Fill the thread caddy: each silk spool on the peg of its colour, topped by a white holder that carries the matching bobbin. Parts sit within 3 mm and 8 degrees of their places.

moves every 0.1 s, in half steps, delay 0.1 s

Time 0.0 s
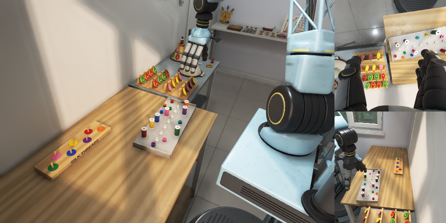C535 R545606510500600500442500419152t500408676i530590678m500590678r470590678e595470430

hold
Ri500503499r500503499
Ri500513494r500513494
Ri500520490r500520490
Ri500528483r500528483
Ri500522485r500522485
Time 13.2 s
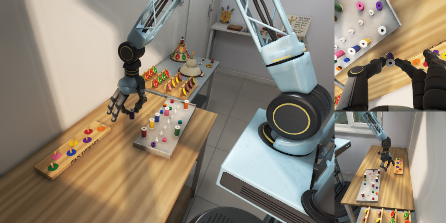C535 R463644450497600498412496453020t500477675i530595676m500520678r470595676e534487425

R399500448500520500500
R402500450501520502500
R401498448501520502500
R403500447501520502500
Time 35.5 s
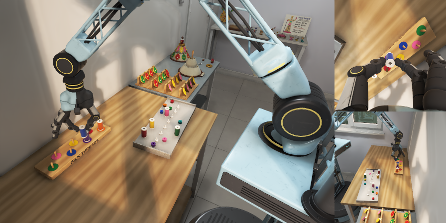C535 R419644413497600499404497471019t500477675i530596676m500520678r470607671e509500407

R446536463501498502500
R464532474
R482518488
hold
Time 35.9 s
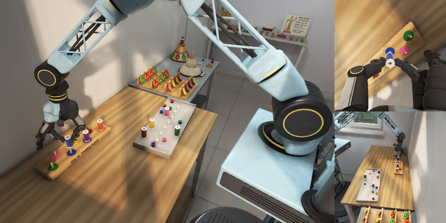C535 R410650407497600499405497470019t500477675i530596676m500520678r470607671e502508404

hold
R502500499
hold
R502504501
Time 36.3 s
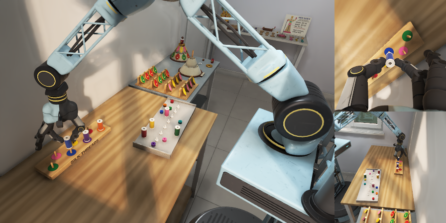C535 R410650407496600499405496470019t500477675i530596676m500520678r470607671e502508404

R502508501
R502510501
R502512499
R500512500
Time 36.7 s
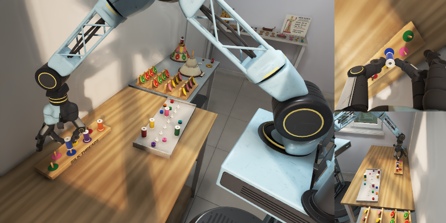C535 R410652407496600499405496470019t500477675i530596676m500520678r470607671e501509404

R501510502
R501510502
R500510500
R500512500
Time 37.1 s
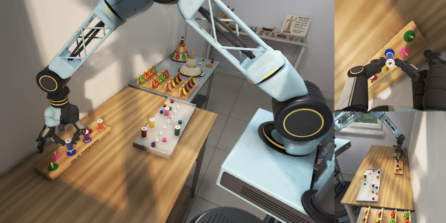C535 R410655408496600499405496470019t500477675i530596676m500520677r470607671e501510404

R500512500
R502512499
R500510500
R500512500
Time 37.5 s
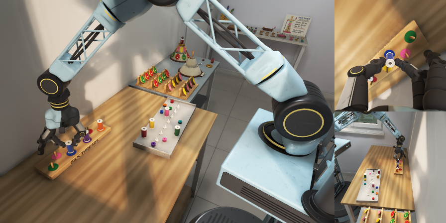C535 R410657407496600499405496470019t500477675i530596676m500520677r470607671e500512404

R501512502
R502508501
R502502499
hold
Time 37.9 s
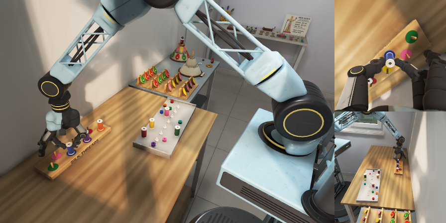C535 R411659408496600499405496470019t500477675i530596676m500520677r470607671e499512404

R500502500
hold
Rt500505498m500492497r500501500
Rt500501500m500499500
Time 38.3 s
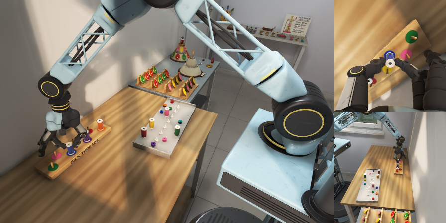C535 R410659408496600499405496470019t500477675i530596676m500520677r470607671e499513404

Rt500499500m500501500
Rr500500501
Rt500499500r500498502
R500500500t500499500m500501500r500499501
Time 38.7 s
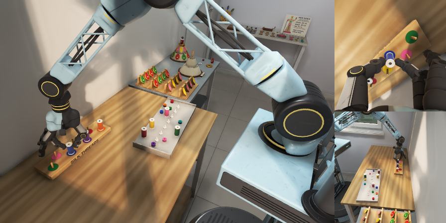C535 R411659408496600499405496470023t500476675i530596676m500522678r470606672e499513404

Rt500495500m500504500
Rt500495500m500505500
Rt500496500i500505498r500504497
Ri500515492r500508495
R500494500i500517490r500514489
